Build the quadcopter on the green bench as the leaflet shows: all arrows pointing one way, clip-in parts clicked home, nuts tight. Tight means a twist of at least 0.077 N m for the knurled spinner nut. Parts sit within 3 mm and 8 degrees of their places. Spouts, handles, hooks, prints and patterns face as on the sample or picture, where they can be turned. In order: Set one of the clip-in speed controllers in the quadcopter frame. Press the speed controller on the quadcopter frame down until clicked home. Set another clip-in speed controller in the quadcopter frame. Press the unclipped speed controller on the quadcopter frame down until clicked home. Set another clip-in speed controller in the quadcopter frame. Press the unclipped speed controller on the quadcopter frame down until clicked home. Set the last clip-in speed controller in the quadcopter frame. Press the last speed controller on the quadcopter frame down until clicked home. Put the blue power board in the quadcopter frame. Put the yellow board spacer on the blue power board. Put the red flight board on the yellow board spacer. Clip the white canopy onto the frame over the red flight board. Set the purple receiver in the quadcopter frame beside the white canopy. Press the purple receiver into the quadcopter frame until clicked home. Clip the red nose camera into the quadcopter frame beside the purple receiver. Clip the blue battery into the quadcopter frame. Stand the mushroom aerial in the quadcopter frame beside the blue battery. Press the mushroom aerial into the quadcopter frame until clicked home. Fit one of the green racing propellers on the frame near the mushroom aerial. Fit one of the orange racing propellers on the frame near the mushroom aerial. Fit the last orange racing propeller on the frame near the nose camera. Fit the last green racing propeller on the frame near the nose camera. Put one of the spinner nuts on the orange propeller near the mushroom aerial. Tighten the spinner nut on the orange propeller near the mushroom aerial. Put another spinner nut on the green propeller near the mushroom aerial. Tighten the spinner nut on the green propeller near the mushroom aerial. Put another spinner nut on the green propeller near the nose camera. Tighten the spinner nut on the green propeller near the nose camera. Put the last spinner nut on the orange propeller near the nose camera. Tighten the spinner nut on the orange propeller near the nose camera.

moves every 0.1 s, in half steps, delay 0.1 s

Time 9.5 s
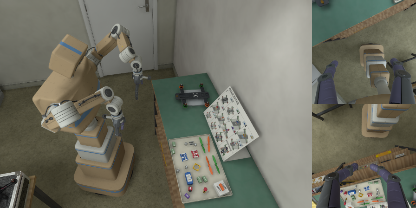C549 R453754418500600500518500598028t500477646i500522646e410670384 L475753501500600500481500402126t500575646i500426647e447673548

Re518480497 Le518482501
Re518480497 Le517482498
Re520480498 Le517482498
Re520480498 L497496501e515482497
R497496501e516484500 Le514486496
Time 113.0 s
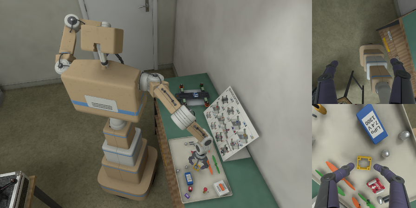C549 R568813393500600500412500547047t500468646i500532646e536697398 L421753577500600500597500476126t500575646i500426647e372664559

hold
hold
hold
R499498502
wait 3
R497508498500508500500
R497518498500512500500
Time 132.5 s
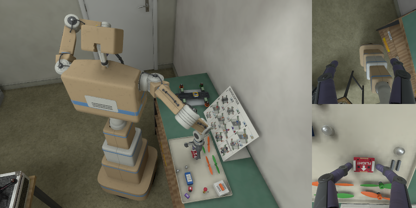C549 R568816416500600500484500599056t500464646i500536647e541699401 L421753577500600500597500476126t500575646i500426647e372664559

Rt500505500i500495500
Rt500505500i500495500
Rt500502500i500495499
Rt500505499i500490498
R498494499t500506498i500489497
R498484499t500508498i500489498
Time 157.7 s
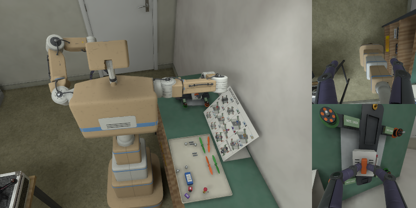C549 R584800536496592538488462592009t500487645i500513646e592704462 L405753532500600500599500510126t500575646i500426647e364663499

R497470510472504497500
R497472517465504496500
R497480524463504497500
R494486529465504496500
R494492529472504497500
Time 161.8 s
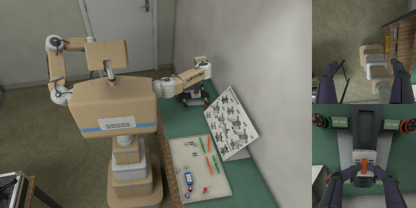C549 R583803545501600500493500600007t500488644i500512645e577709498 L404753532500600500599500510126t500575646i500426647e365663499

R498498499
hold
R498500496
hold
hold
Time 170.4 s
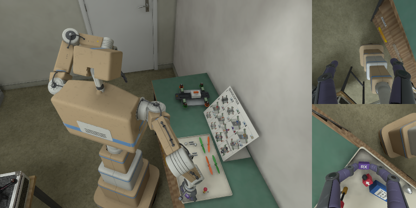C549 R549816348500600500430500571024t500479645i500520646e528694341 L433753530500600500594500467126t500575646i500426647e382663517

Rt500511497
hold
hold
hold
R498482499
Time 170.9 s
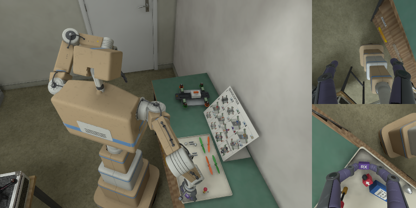C549 R549816349500600500430500571023t500480646i500520646e528694341 L433753530500600500594500467126t500575646i500426647e382663517

R498466499e509468508
R497452498e519450516
R497450501e517442519
R497458501e513454517
R498470499e511470513
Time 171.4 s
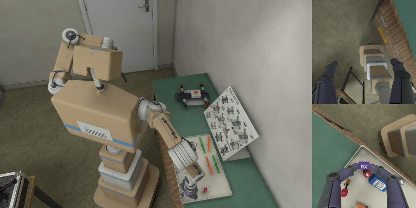C549 R549807349500600500430500571023t500480646i500520646e531685344 L433753530500600500594500467126t500575646i500426647e382663517

R497484498
R497494498
hold
hold
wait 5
R498498499 B502500503
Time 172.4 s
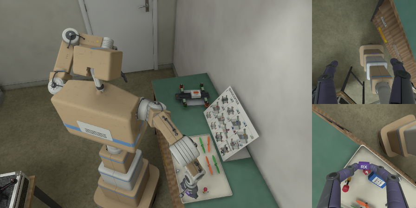C549 R549805349500600500430500571023t500480646i500520646e532681345 L433753530500600500594500467126t500575646i500426647e382663517

B507498514
B515496531
B522494547
B528493559
B533492568
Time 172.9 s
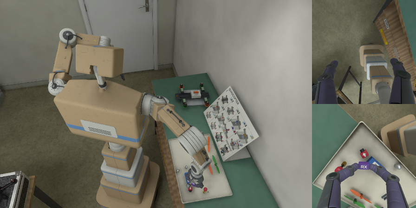C549 R560805366500600501423500564023t500480646i500520646e541681358 L426752534500600500597500477126t500575646i500426647e379663517

B535492571
B535493571
B533493568
B529493561
B524494550
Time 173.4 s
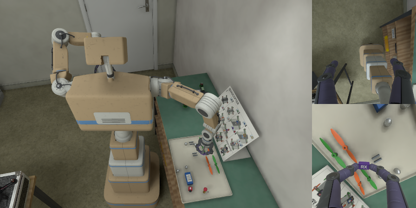C549 R580804416500600500409500542023t500480646i500520646e563681402 L408753545500600500600500502126t500575646i500426647e366663516

B517496535
B508498517
hold
hold
hold
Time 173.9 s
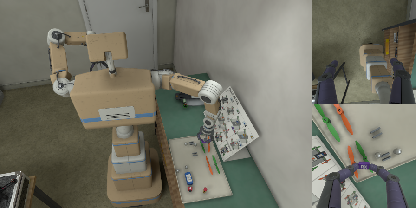C549 R583805432500600500406500534023t500480646i500520646e569681422 L401753547500600500599500511126t500575646i500426647e361663514

hold
R499498502
hold
hold
R498498511500496500500
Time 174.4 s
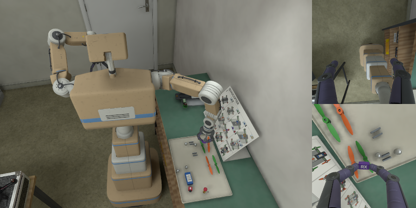C549 R584805433500600500406500534023t500480646i500520646e569681422 L402753547500600500599500510126t500575646i500426647e362663514

R497498528500492500500
R496496551500482500500
R494496569500472500500
R493496586500460500500
R492496600500452500500
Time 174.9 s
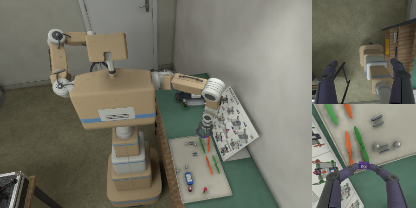C549 R583805445500600500402500519023t500480646i500520646e574681428 L402753547500600500599500510126t500575646i500426647e362663514

R492496604500448500500e539512565
R493494607501446498500e534516564
R492492609503444499500e532518568
R493492607500444500500e530522567
R493490607500444500500
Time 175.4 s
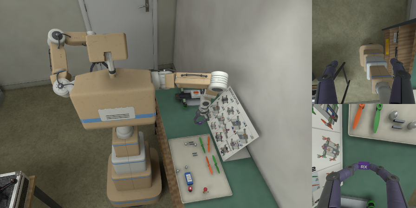C549 R581804473500600500404500471023t500480646i500520646e583684445 L402753547500600500599500510126t500575646i500426647e361663514

R493488607500444500500
R491488606500444500500
R493486607501444498500
R496484605501444498500
R504482607500444500500
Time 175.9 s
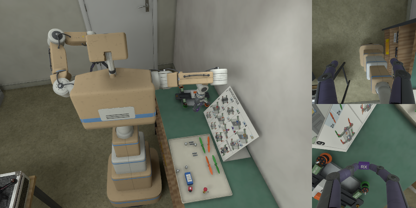C549 R580801501500600500431500428023t500480646i500520646e589691462 L402753547500600500599500510126t500575646i500426647e361663514

R521480603500444500500
R535480597501444498500
R545480596501444498500
R550480592501444498500
R546482583501450498500
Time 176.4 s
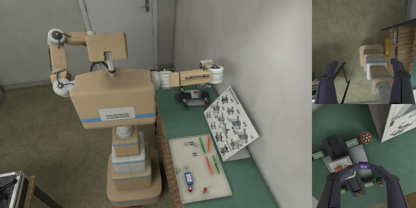C549 R588797529499600500475500403023t500480646i500520646e589701479 L402753547500600500599500510126t500575646i500426647e361663514

R541488575501456498500
R535506563501464498500
R525524545501474498500
R516538524501486498500
R508540510
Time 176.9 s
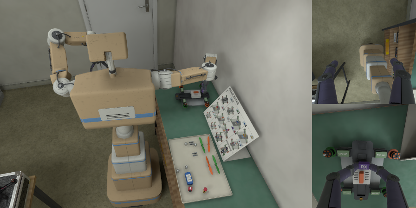C549 R597799546498600500508500400023t500480646i500520646e584710497 L402753547500600500599500510126t500575646i500426647e361663514

R502532501500498496500
R499520497
R499508497501500498500
R499500497
hold
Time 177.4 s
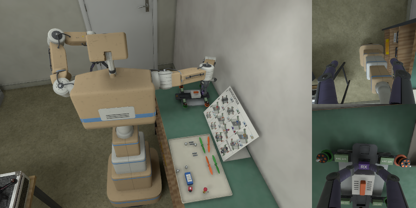C549 R598806547500600500509500400023t500480646i500520646e581714501 L402753547500600500599500510126t500575646i500426647e361663514

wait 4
R497494498
hold
hold
hold
R498498496t500513495i500484494
R498502496i500483494
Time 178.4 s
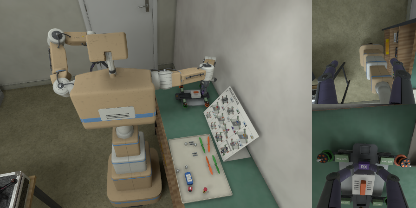C549 R598806547500600500509500400023t500480646i500520646e581714500 L402753547500600500599500510126t500575646i500426647e361663514

R496506495
R496506495
R498506496
R498506496
R498504496
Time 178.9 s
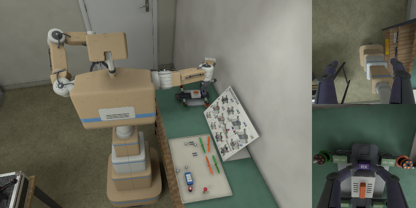C549 R598808546500600500509500400023t500480645i500520646e581715501 L402753547500600500599500510126t500575646i500426647e361663514

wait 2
Rt500509497i500487496
Rt500503499i500495499
Rt500499500i500501500
R498496496t500497500i500503500
R497494498t500497500i500504500
R497490498
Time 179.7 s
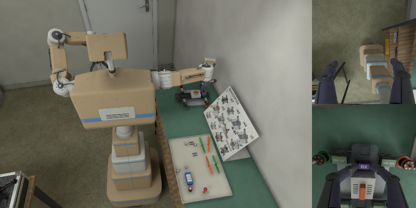C549 R598809546500600500509500400027t500478646i500522646e581716501 L402753547500600500599500510126t500575646i500426647e361663514

R498488496t500498500
R498486496t500498500
R498486496t500504500i500495500
R497486498t500504500i500495500
R498486496
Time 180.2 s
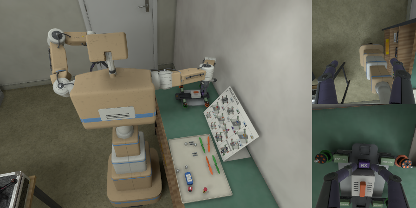C549 R598807546500600500509500400031t500476646i500524646e581715500 L402753547500600500599500510126t500575646i500426647e361663514

R498488496t500504500i500495500
R498490496i500495500
R497492498t500504500i500495500
Rt500504500i500495500
Ri500495500
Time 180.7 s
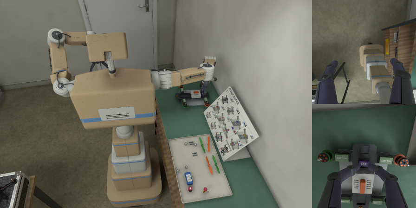C549 R598805546500600500509500400017t500482645i500516646e582714500 L402753547500600500599500510126t500575646i500426647e361663514

Rt500504500i500495500
R498498496t500504500
Rt500502501i500499500
R498500496t500504499i500492497
R498502496t500499500i500499500
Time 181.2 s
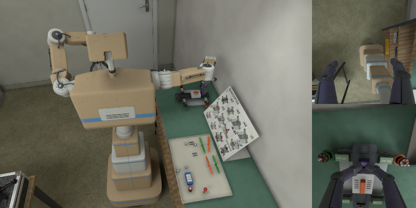C549 R598805546500600500509500400006t500488646i500510647e581714500 L402753547500600500599500510126t500575646i500426647e361663514

R498504496t500501500
R498506496
R496508495i500502501
R496508495
R496512495
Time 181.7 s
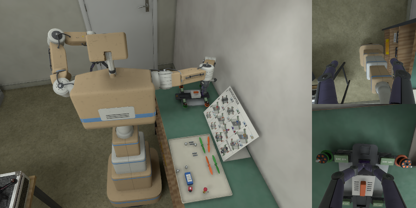C549 R598807547500600500509500400003t500490646i500509646e581715500 L402753547500600500599500510126t500575646i500426647e361663514

R497518494t500500501i500502501
R495522492
R495526492
R495532492t500501500i500497500
R501500498500500500500t500505498i500491497
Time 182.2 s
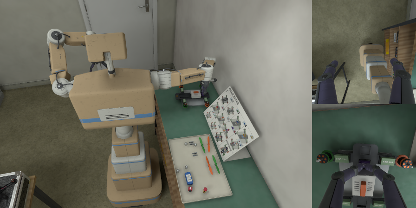C549 R598807547500600502509502400003t500490645i500510646e581715500 L401753547500600500599500510126t500575646i500426647e362663514

Rt500510496i500484493
Rt500511495i500484492
hold
hold
hold
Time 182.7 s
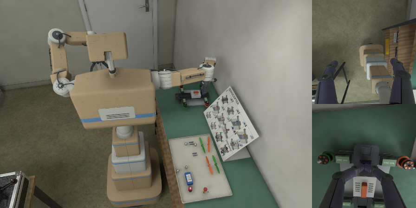C549 R598807547500600502509502400000t500493644i500505644e581715500 L402753547500600500599500510126t500575646i500426647e361663514

R499494495t500492502i500509502
R499490495t500488502i500513502
R498480496t500489502
R496468495
R493454489i500503501
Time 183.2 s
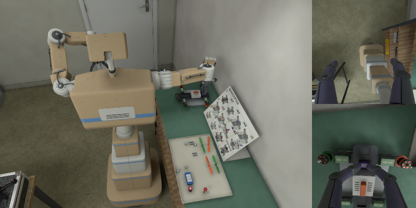C549 R599806547500600501509501400015t500483646i500515646e582714499 L402753547500600500599500510126t500575646i500426647e361663514

R487448478
R476458458
R467478439
R458500422
R451518413
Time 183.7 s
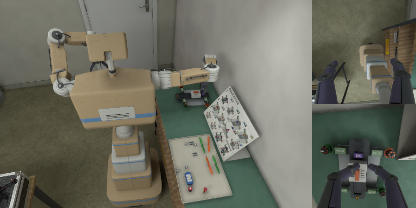C549 R594796539501600502509502400020t500481646i500518647e587707489 L402753547500600500599500510126t500575646i500426647e361663514

R449528409
R451526413
R457522419
R467518430
R477514440
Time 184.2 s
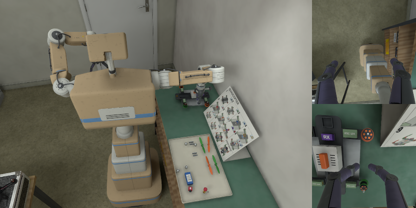C549 R583803518501600502509501400020t500481646i500518647e589698475 L402753547500600500599500510126t500575646i500426647e361663514

R486510450
R491506464
R494504475
hold
R497498494
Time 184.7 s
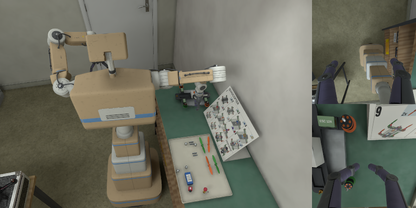C549 R579806507500600502509501400020t500481646i500518647e589694471 L402753547500600500599500510126t500575646i500426647e361663514

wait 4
R500498500
hold
hold
hold
B500500497
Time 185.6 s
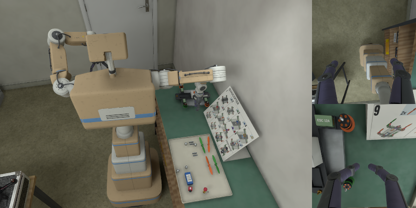C549 R579806506500600501509501400020t500481646i500518647e589694471 L402753547500600500599500510126t500575646i500426647e361663514

B499502487
B497504472
B496507457
B495508446
B494510436
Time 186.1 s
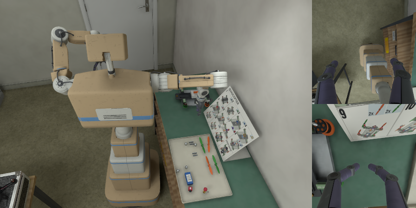C549 R581806492500600501499501400020t500481646i500518647e589694459 L408753550500600500600500501126t500575646i500426647e364663519

B493511428
B493512425
B493512424
B493511428
B494510435
